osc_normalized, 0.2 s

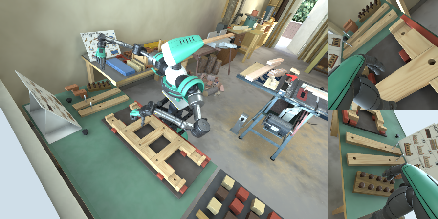R 507 -449 167, 0 1 -100, 40 92 1, 93, tips 15 -7 124, 24 101 126, 6 101 125, -10 40 66, -21 39 60. L 474 185 69, 1 1 -100, -27 96 1, 68, tips 15 -5 125, 24 -88 126, 6 -88 125, -10 -41 61, -21 -40 56. Base. Camera 830 851 849, -49 -58 -65, -84 52 16

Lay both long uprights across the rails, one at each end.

[-0.001, -0.033, -0.001, -0.005, -0.002, -0.016, -0.93, 0.000, 0.000, 0.000, 0.000, 0.000, 0.000, 0.000, 0.000, 0.000, 0.000, 0.000, 0.000, 0.000, 0.000, 0.000, 0.069, -0.176, 0.063, -0.001, 0.000, -0.012, -0.41, 0.000, 0.000, 0.000, 0.000, 0.000, 0.000, 0.000, 0.000, 0.000, 0.000, -0.006, -0.001, 0.000, 0.000, 0.000, 0.000, 0.000, 0.000]
